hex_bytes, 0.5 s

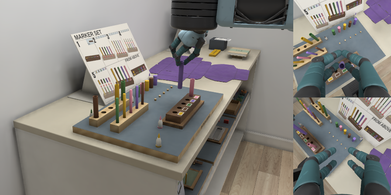R 188 209 1201, -51 84 -18, -32 0 95, 27, tips 19 -22 131, 19 22 131, -19 22 131, -19 -22 131. L 119 239 970, -30 84 45, 84 1 55, 0, tips 19 5 130, 19 -8 130, -19 -14 131, -19 14 131. Base. Camera 456, 1 37 93, 100 -3 0

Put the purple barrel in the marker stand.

7FC8027FE800800800C1C8008008008008008008008008008008008006DE8F68DC7FE7F97EEFFF8008008008007F37FF800800800800800800800800800
